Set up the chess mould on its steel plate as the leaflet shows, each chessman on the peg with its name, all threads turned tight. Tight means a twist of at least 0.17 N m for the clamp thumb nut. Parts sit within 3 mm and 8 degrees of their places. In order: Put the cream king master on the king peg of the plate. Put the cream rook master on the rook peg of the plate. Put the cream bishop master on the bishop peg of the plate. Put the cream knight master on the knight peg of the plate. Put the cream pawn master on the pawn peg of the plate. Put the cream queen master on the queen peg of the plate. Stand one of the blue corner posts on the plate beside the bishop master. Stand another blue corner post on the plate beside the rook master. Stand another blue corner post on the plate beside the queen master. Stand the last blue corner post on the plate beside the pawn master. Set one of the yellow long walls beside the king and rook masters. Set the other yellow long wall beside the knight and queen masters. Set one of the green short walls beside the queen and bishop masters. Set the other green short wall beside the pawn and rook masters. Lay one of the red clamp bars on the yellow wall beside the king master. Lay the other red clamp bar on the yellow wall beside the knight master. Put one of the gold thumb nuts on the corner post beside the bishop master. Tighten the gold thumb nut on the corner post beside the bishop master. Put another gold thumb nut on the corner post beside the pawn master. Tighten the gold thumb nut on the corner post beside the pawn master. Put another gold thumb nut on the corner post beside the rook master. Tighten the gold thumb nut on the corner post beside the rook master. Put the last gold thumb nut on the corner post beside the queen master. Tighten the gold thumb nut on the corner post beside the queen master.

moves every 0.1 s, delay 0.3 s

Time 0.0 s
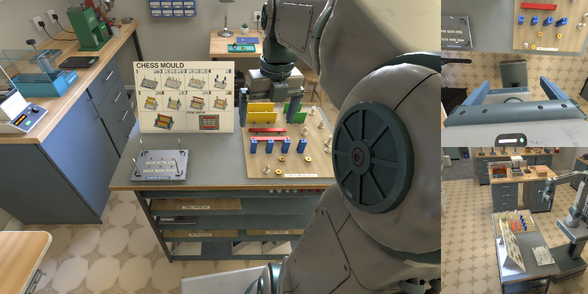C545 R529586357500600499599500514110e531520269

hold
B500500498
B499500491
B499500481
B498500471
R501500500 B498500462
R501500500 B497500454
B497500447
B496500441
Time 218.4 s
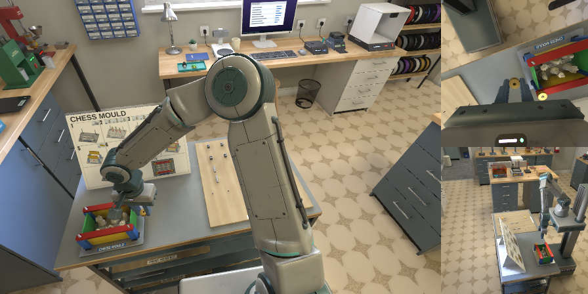C545 R435659333501600500401501484022e505550333

R451492483500448500500
R451492483500448500500
R453494484500449501500
R461502487500458501500
R472510490500469500500
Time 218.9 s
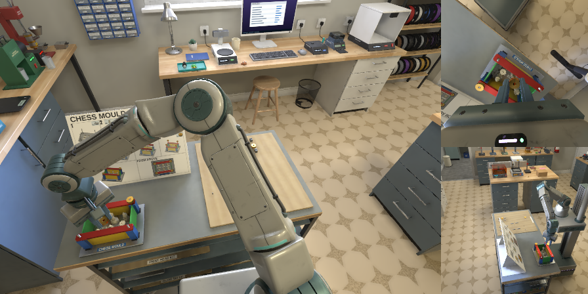C545 R409654324501600500458501409022e487566336

R485514495500483500500
R495514499
R500509500
hold
hold
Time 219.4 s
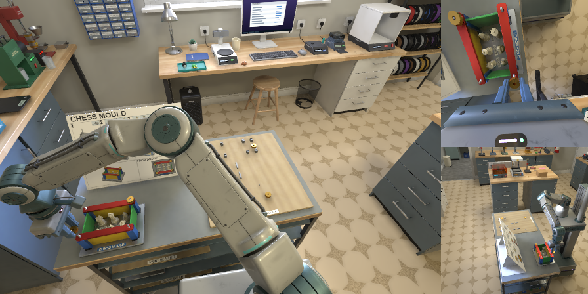C545 R393658319501600500514500401022e476576335

hold
hold
R501504500
R501507501
R501508501
R500507500
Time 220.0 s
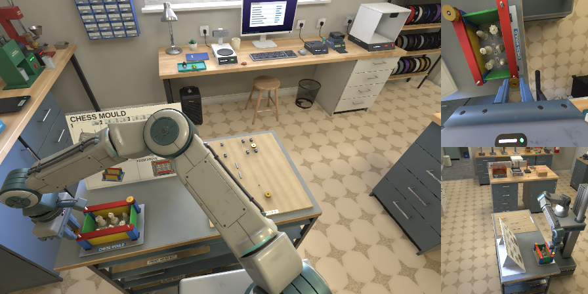C545 R393659319501600500514500401022e476577335

R500507499
R500508500e500508504
Re501505503
R500501500
hold
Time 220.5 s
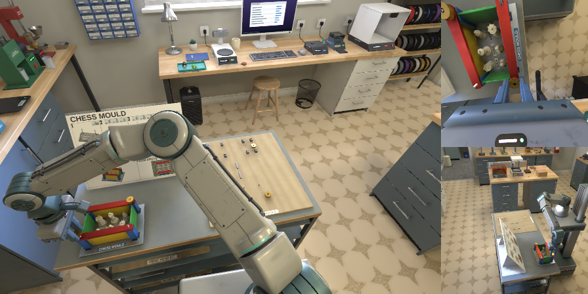C545 R393663319501600500514500401022e475578336

hold
R500501500500523501500
R500500500500547501500
R500500500500556500500
R500500500500557500500
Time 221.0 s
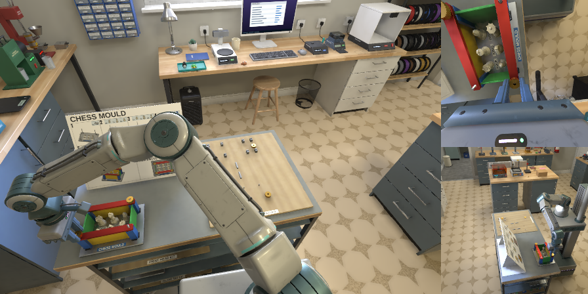C545 R393664319501600500514500401022e475580336

R500500500500557500500e498489490
R500500500500557500500
R501499500500557500500
R501499500500557500500
R501499500500557500500
